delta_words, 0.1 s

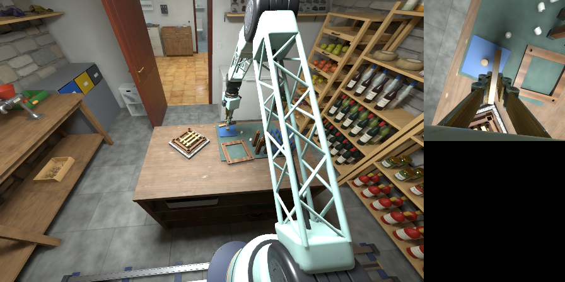R 126 719 875, -2 100 1, 35 1 -94, 15. Base. Head -5 47. Camera 1707, 0 73 69, 100 0 0

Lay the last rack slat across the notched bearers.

R left 54 up 4 near 8 ccw 5 close 15 B500500500 E500500
